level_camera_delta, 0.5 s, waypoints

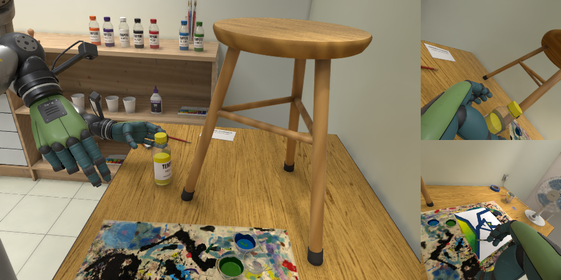R -188 302 433, 27 96 8, 53 -8 -85, 56, tips 15 9 125, 23 81 126, 6 80 126, -10 40 66, -22 39 59. L -155 416 741, 61 5 -79, -79 -1 -61, 80, tips 15 1 125, 21 -94 126, 4 -94 125, -12 -95 122, -28 -96 107. Camera 526, 2 48 88, 100 -4 0

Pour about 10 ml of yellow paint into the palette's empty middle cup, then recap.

R501503506496498502486t500510499i500494499m500494499r500500499l500500499 L500500500500500500499t500500500i500500500m500500500r500500500l500499500
